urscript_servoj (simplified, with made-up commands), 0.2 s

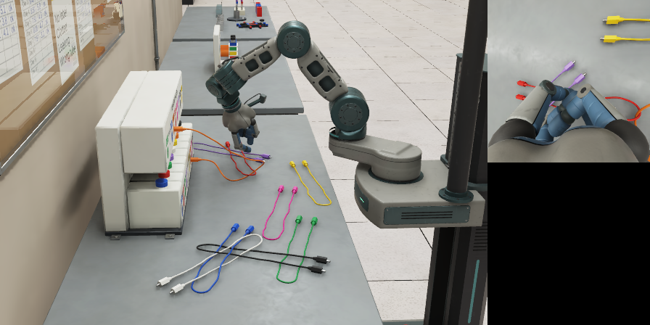R joints 41 -35 31 100 50 60 -104, 466 -295 72, -37 -34 -86, 46 74 -49, 4, tips 0 5 147, -23 0 94, 0 29 158, 14 0 121. Torso joints 575. Base. Camera 565 1698 789, -3 -93 -37, -100 4 -1
servoj([0.7165, -0.6102, 0.5456, 1.7443, 0.8708, 1.0552, -1.8186])
rq_move(248)
set_thumb([0.000, 0.005, 0.147])
set_index([-0.023, 0.000, 0.094])
set_middle([0.000, 0.029, 0.158])
set_ring([0.014, 0.000, 0.121])
set_torso([0.575])
set_base([0.000, 0.000, 0.0000])

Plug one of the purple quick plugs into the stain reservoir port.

servoj([0.7374, -0.6309, 0.5912, 1.7495, 0.8194, 1.0197, -1.7946])
rq_move(249)
set_thumb([0.000, 0.007, 0.147])
set_index([-0.024, 0.000, 0.099])
set_ring([0.022, 0.000, 0.105])
set_base([0.000, 0.000, -0.0001])
